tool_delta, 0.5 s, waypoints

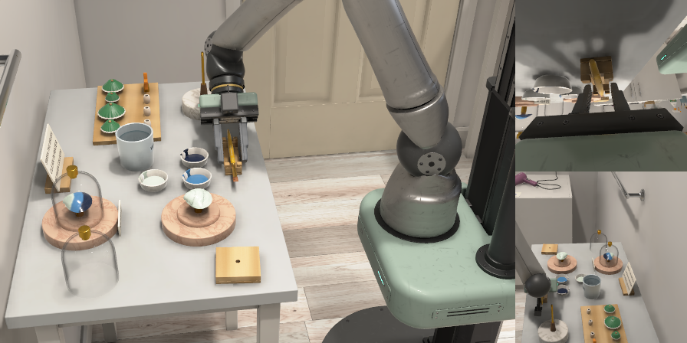R -41 754 1116, 9 65 -75, 99 0 12, 34. Camera 777, 1 58 82, 100 -1 0

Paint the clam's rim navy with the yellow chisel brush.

R501500501500500500472
